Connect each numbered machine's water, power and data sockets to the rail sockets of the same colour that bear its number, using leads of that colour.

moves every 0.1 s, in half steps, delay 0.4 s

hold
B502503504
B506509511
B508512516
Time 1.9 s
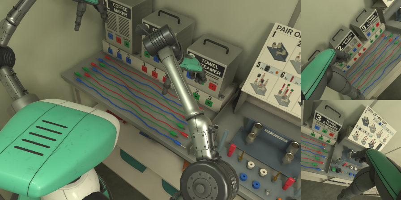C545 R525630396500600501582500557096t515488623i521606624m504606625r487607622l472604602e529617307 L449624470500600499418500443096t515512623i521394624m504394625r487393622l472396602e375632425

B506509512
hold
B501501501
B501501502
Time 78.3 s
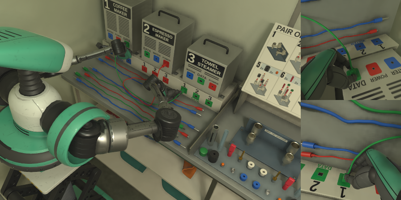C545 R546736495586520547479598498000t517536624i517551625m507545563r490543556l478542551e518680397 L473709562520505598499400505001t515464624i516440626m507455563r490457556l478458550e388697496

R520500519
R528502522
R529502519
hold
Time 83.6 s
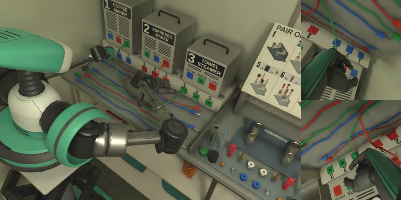C545 R539714474598519495490572569013t515527624i515567625m506544574r490540566l479539559e522681384 L442705547464510593435426483013t515472624i515433625m506456574r490460566l478461560e369712489

R533510491527528505500e499504498 L467518520501476469500
R533510491527528505500 L481518525501476469500
R533508491527528505500 L495520531502476471500
R533508491527528505500 L510520535500476471500
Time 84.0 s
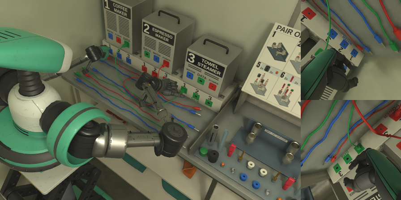C545 R545717472595526480503556583013t515527624i515567625m506544574r490540566l479539559e521684383 L433709550451519585424442470013t515472624i515433625m506456574r490460566l478461560e365715486

R533510491527528505500 L518520538499476470500
R532512492527528505500 L519520540501476469500
R528514494527526505500 L519522540501476469500
R522518499529526504500 L518524538501476469500
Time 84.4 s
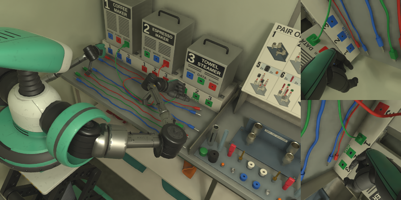C545 R552719469588535467518540590013t515527624i515567625m506544574r490540566l479539559e521686382 L428714555442531576420459456013t515472624i515433625m506456574r490460566l478461560e364717483

R518522505529528504500 L516526534502476471500
R513528509528528507500 L513532527502476471500
R510530511527528505500 L512538521502476471500
R510532511524526504500 L510544517501478473500
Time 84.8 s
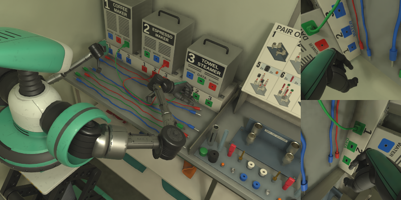C545 R558722467579545458535524591013t515527624i515567625m506544574r490540566l479539559e520688382 L432719563438544565422476442013t515472624i515433625m506456574r490460566l478461560e373717482

R510534511521522503500 L510546517501482478500
R509532509515514504500 L509540514502490486500
R508524507 L507532510501496493500
R504514503503502501500 L504518503
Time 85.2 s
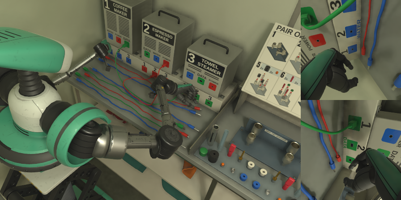C545 R561728468567557453552508585013t515527624i515567625m506544574r490540566l479539559e518692386 L435726568438557554431492428013t515472624i515433625m506456574r490460566l478461560e380717481

hold
hold
hold
hold
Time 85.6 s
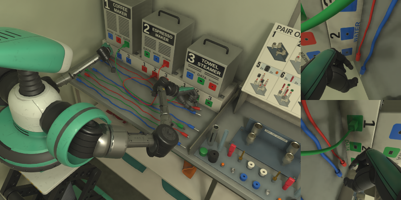C545 R562735470561564453561500579013t515527624i515567625m506544574r490540566l479539559e515695389 L437734571440564549437500422013t515472624i515433625m506456574r490460566l478461560e383717480

hold
R494504496500490500500 L499508503
R489510492500480500500 L498518505499502498500
R490516489500480500500e513498463 L497524504
R494520492500486500500 L498522501
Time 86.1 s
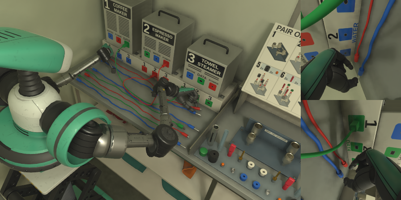C545 R562736470560564453561500579013t515527624i515567625m506544574r490540566l479539559e515695389 L437735571441564549437500423013t515472624i515433625m506456574r490460566l478461560e383718480

R496524497500492500500 L500522500
R499524498 L500518500
R500514500 L500510500
hold
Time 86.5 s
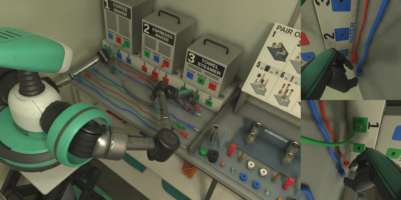C545 R561737469565564459553500585013t515527624i515567625m506544574r490540566l479539559e516695384 L437738572441564549436500423013t515472624i515433625m506456574r490460566l478461560e382718480

hold
Rt501504500i501496500 L500502500t500496500i500505500
hold
Rt501504500 Li500505500
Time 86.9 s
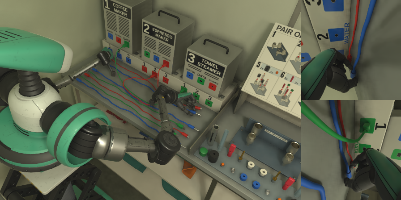C545 R561741469567564462550500587013t514527624i515566625m506544574r490540566l479539559e517696383 L437741572442564549436501423013t515472624i515433625m506456574r490460566l478461560e382719479

Rt501504500i501495500 Lt501497501i501506500
Rt501504500i501495500 Lt501497501i501507500
Rt501504500i501494500 Lt500496500i501507499
Rt500504500i501493500 Lt500494499i501508499
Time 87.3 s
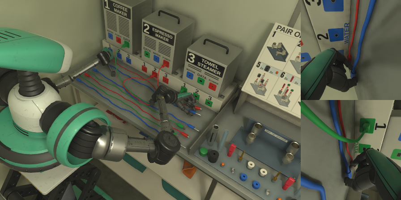C545 R561741469567564462550500587010t514530624i515566625m506544574r490540566l479539559e516696383 L437742572442564549436501423009t514470624i515435626m506456574r490460566l478461560e382719479

Rt500504500i501492499 Lt501493498i501508498l500500499
Rt500501500i501494499 Lt502485495i503517494m500500497r500500498l501499498
Rt501509497i502487496m500500499r500500499l500500499 Lt503477491i505525489r500500497l501500497
Rt502518493i504479492m500500497r500500497l500500497 Lt503476490i505526488m501500497r500500497l501499497
